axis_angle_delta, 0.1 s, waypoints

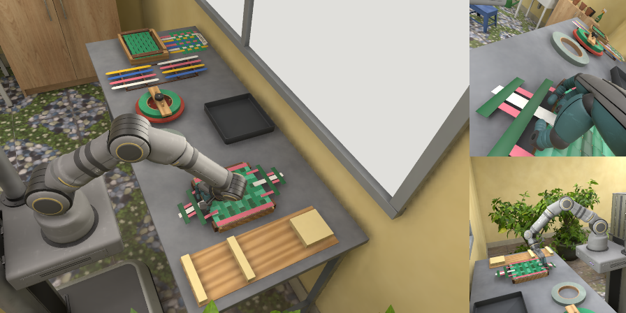R 435 -39 19, -20 -1 -98, -4 100 -1, 17, tips 14 19 91, 14 60 92, 5 37 62. Base. Camera 192 -639 945, 34 59 -73, 90 -44 7

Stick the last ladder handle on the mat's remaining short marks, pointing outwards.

position: 0.0 -0.1 0.2; rotation: -0.85 0.49 0.22 0.4; gripper: 1.7; thumb: 0.0 -0.1 0.0; index: 0.0 0.0 0.0; middle: 0.0 0.0 0.0
base: 0.0 0.0 0.0
